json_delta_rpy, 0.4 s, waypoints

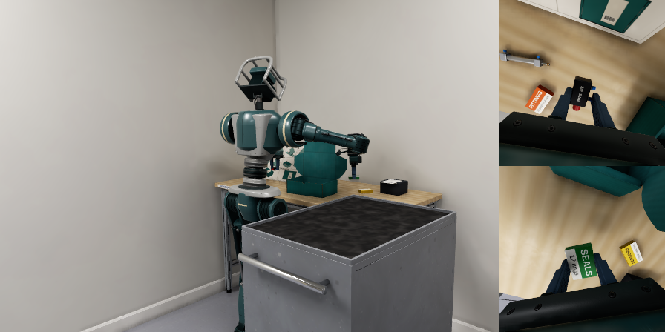R 505 -277 127, 3 -2 -100, 85 52 2, 44. L 545 347 116, 0 0 -100, 9 -100 0, 36. Base. Camera -1516 -1424 533, 71 69 -14, 70 -72 -3

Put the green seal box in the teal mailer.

{"right": {"position": {"x": -31.4, "y": 141.9, "z": 11.8}, "rotation": {"roll": 0.8, "pitch": 1.0, "yaw": -23.8}, "grip": 0.31}, "left": {"position": {"x": 0.2, "y": 0.1, "z": -0.1}, "rotation": {"roll": 0.0, "pitch": -0.1, "yaw": 0.0}, "grip": 0.24}, "base": {"forward": 0.1, "left": -0.1, "turn_left": 0.0}}
